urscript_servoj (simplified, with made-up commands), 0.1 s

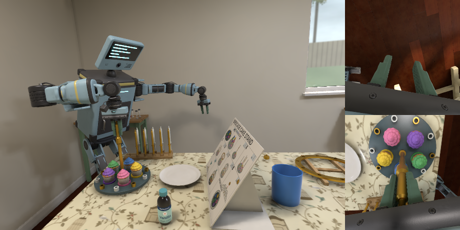R joints 121 51 -93 98 -85 92 97, 520 -289 239, 0 0 -100, -78 -63 0, 15. L joints 106 79 -89 62 88 -77 -107, 447 709 152, 8 9 -99, 100 -1 8, 40. Torso joints 433. Base. Camera 1247 -778 470, -61 77 -19, 79 61 -6
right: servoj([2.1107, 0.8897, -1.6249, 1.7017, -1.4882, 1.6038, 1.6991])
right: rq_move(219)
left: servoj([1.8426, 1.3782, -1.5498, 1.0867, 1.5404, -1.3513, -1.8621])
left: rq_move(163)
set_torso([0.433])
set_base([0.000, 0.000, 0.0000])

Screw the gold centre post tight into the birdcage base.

right: servoj([2.1151, 0.8845, -1.6316, 1.6821, -1.4775, 1.6030, 2.1816])
right: rq_move(255)
left: servoj([1.8435, 1.3767, -1.5495, 1.0863, 1.5393, -1.3525, -1.8610])
set_base([0.000, 0.000, -0.0002])
